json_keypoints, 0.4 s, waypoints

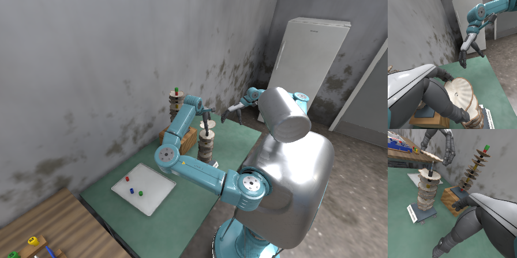R 431 -254 266, -17 25 -95, 83 55 0, 96, tips 15 -13 123, 24 106 124, 7 106 125. L 466 -32 350, -25 -17 -95, -56 83 0, 85, tips 15 3 124, 23 -97 125, 7 -98 125. Base. Camera 5 625 930, 51 -60 -61, -74 -67 4
{"right": {"points": [451.4, -284.0, 380.8, 382.9, -285.7, 266.5, 479.5, -221.4, 266.5], "thumb": [15.0, -12.6, 122.8], "index": [23.6, 106.0, 124.1], "middle": [6.5, 106.3, 125.3]}, "left": {"points": [495.7, -11.9, 464.6, 436.3, 11.4, 350.1, 494.9, -76.1, 350.3], "thumb": [15.2, 2.8, 124.2], "index": [23.3, -96.6, 125.4], "middle": [6.6, -98.4, 125.3]}, "base": [0.0, 0.0, 0.000]}

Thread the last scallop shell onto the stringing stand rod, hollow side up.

{"right": {"points": [451.4, -283.9, 380.8, 382.9, -285.7, 266.5, 479.4, -221.3, 266.5], "thumb": [15.4, -12.3, 123.2], "index": [23.6, 106.2, 124.1], "middle": [6.5, 106.5, 125.3]}, "left": {"points": [494.9, -11.9, 448.6, 439.7, 5.3, 334.1, 490.2, -70.0, 334.3], "thumb": [15.3, -11.3, 125.3], "index": [22.0, -88.8, 126.5], "middle": [7.3, -91.8, 125.9]}}
